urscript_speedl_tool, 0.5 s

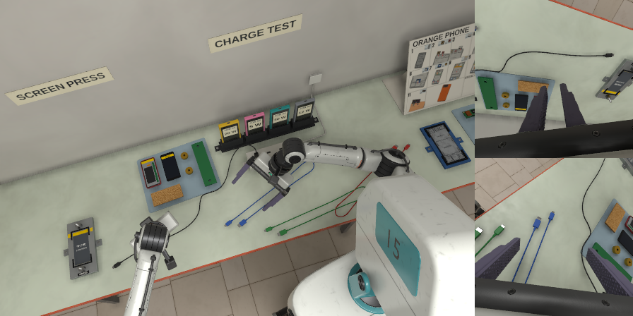R -34 1108 403, -51 83 -20, -73 -31 61, 128. L -328 1025 268, -28 90 33, -76 0 -65, 25. Base. Camera 1215, -7 90 44, 100 7 0

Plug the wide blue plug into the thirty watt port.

speedl(in_tool([0.014, -0.054, 0.025, 0.25, -0.04, 0.49]), a=5) # right
rq_move(0) # right
speedl(in_tool([0.000, 0.000, 0.000, 0.00, 0.00, 0.00]), a=5) # left
rq_move(206) # left
set_base([0.000, 0.000, 0.000])
